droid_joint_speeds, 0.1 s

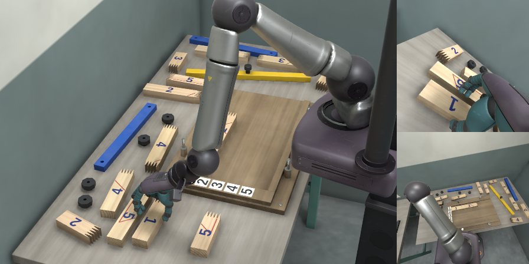R joints -36 55 19 109 -118 43 145, 430 348 39, 10 2 -99, 98 16 10, 53, tips 15 13 124, 24 80 126, 6 80 125, -10 40 65, -21 39 59. Torso joints 787. Base. Camera -267 1314 1148, 40 -70 -59, -87 -49 -2

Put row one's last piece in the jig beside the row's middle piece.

[-0.02, 0.19, -0.02, -0.09, -0.09, 0.06, 0.11, 0.45, 0.000, 0.000, 0.000, 0.000, 0.000, 0.000, 0.000, 0.000, 0.000, 0.000, 0.000, 0.000, 0.000, 0.000, 0.000, 0.000, 0.000, 0.000, 0.00]
